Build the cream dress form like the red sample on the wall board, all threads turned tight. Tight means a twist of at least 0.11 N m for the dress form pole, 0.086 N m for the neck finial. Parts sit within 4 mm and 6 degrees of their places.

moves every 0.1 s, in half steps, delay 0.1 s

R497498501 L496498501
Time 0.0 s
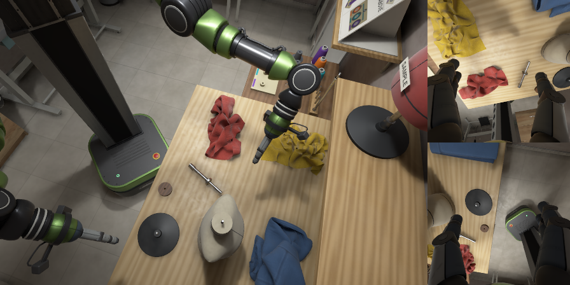C563 R424667264506600492401507507126t500425646i512574647m488574647e355624341 L550667333503600498437500422126t500575645i512426647m488426647e486600395

R497502501 L497500501
R497512501e503512497 L497510501e503508497
R497528501e503528497 L497526501e503524497
R497546501e501546496 L495544503e503542497
R497560501e501554496 L496560501e503550497
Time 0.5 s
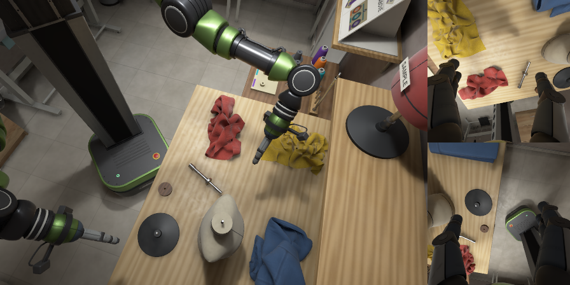C563 R424669264506600492400507507126t500425646i512574647m488574647e355625341 L550669333503600498437500422126t500575645i512426647m488426647e486601395

R497570501e501558498 L497570501e506552496
R497570501e501560496 L497568501e506554496
R497568501e501560496 L497564501e504554495
R497562501e501560496 L497560503e503556497
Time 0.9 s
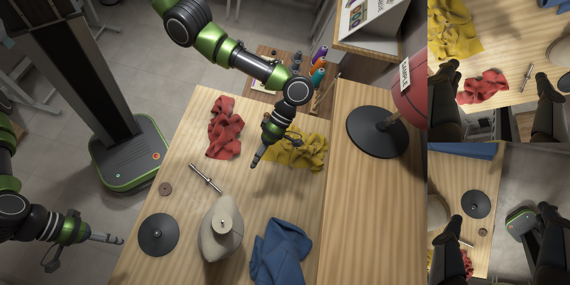C563 R424679264506600493400507507126t500425646i512574647m488574647e355634341 L550679333503600498437500422126t500575645i512426647m488426647e487610395

R496560501e501558496 L495558503e503556497
R496556501e501558496 L495556503e503554497
R497554501e501556496 L496554501e503554497
R497558501e503556497 L497556501e503552497
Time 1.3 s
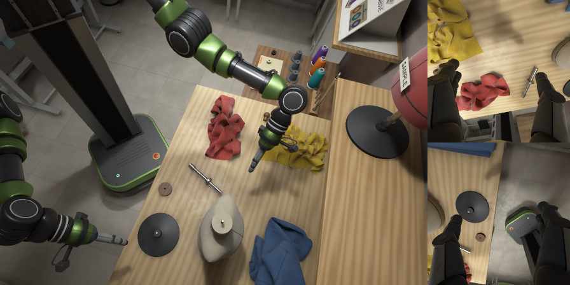C563 R424689264506600493400507507126t500425646i512574647m488574647e354643341 L550689333503600498437500422126t500575645i512426647m488426647e487619395

R497556501e503556497 L497554501e503554497
R497558501e503556497 L497556501e503554497
R497552501e504556495 L497552501e503556497
R497542501e504554495 L496542501e501556498
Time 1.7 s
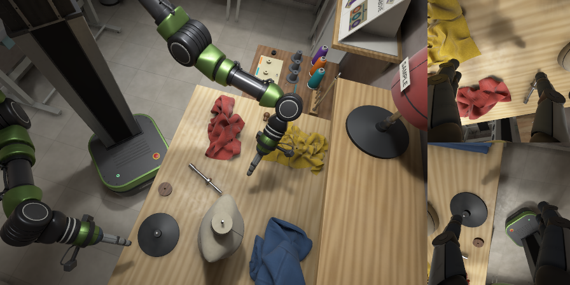C563 R424697264506600493400507507126t500425646i512574647m488574647e354652341 L550697333503600498437500422126t500575645i512426647m488426647e487628395

R498526499 L496526501e501538498
hold
hold
hold
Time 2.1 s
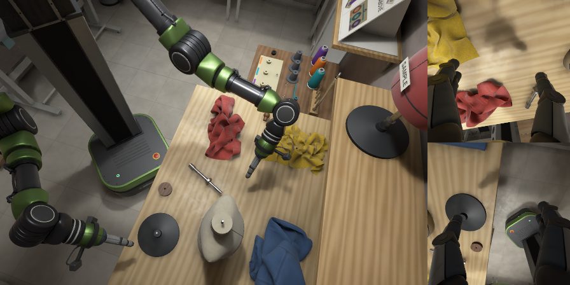C563 R424703264506600492400507507126t500425646i512574647m488574647e355659341 L550703333503600498437500422126t500575645i512426647m488426647e486636395

hold
L484498499t500493500i500507500m500507500
L465498497t500488500i500512500m500512500
R497500501 L432496490502502501500t500488500i500511500m500511500
L399492486501502503500t500489500i500511500m500511500
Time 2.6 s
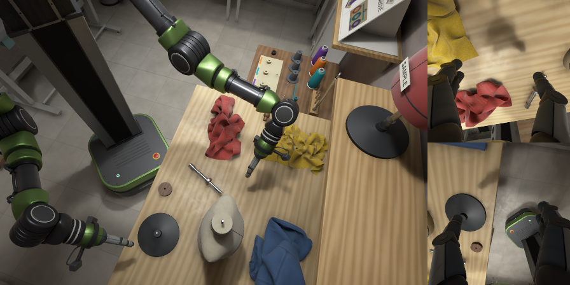C563 R424703264506600493400507507126t500425646i512574647m488574647e355659341 L548703333503600498437500422119t500569646i512433647m488433647e485637395

L370484478503504503500t500489500i500511500m500511500
L352480476504506506500t500489500i500511500m500511500
L342478473506506506500t500489500i500511500m500511500
L338482474506506506500t500489500i500511500m500511500
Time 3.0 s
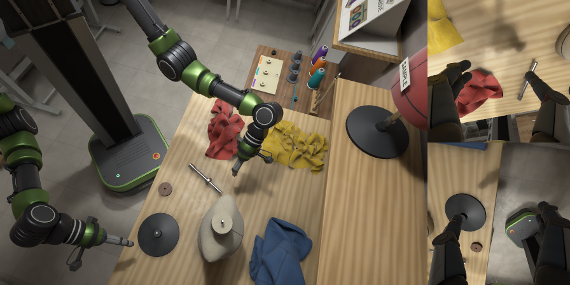C563 R424703264506600493400507507126t500425646i512574647m488574647e355659341 L532702330502600499436500423091t500554646i512447647m488447647e473648397

L342500475506506508500t500495500i500505500m500505500
L351526478506506508500t500493500i500505500m500505500
L387562486t500498500
L424590494503504505500t500496500i500505500m500505500
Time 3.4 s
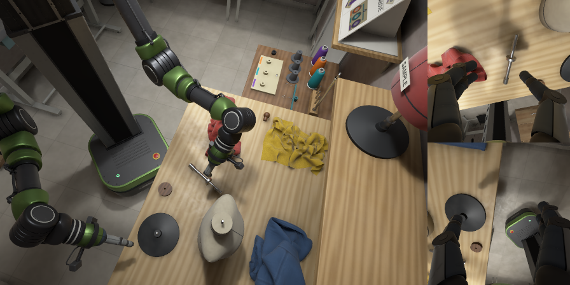C563 R424703264506600493400507507126t500425646i512574647m488574647e355659340 L508701326498600502434500425073t500545646i512455647m488455647e460656399

L462592500501502503500t500492499i500507500m500507500
L482576503t500481496i500514498m500514498
L493546502t500496499i500504499m500504499
Lt500506501i500497500m500496500
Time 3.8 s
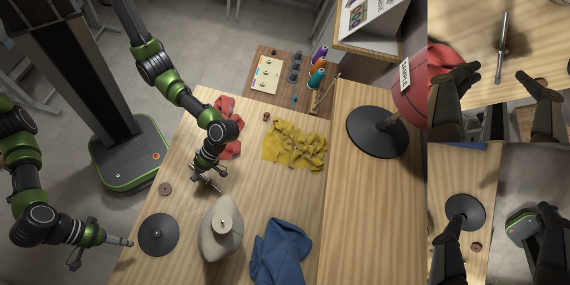C563 R424703264506600493400507507126t500425646i512574647m488574647e355659340 L499714325496600504432500426054t500535645i512464647m488464647e455659401

L497508501i500493501m500493501
hold
hold
hold
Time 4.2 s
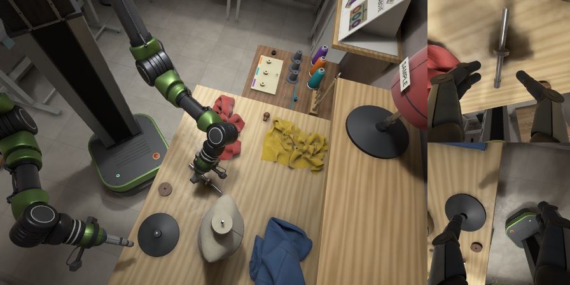C563 R424703264506600493400507507126t500425646i512574647m488574647e355659341 L499717325496600504432500426063t500540646i512461647m488461647e455659401

hold
hold
L497498503
L497496503
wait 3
L497508501500502500500t500496500i500504500m500504500
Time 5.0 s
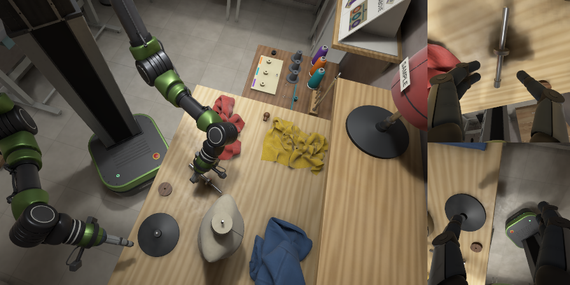C563 R424703264506600493400507507126t500425646i512574647m488574647e355659340 L499717325496600503432500426063t500541646i512461647m488461647e454659401

L497520501t500488500i500512500m500512500
L496538499500504500500t500488500i500512500m500512500
L496550499t500488500i500512500m500512500
L496554499500504500500t500498500i500501500m500501500
